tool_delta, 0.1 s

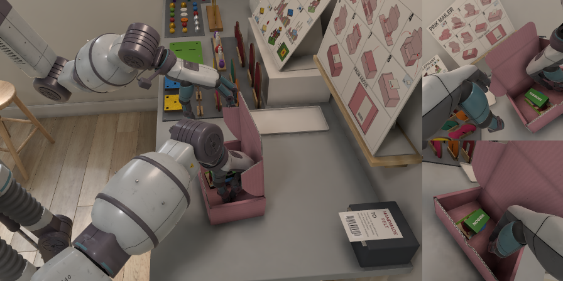R 32 750 621, -6 99 -12, 84 12 52, 0, tips 21 45 154, 25 68 154, 8 54 93. L -17 621 802, 21 98 5, -97 21 -9, 88, tips 21 -4 154, 29 -114 154, 6 -111 155. Base. Camera 775, -2 67 74, 100 2 0

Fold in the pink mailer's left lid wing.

R500501515503500500508t500500500i496526503m500500500 L520508506515502508499t500500500i501502500m500500500 B500500500
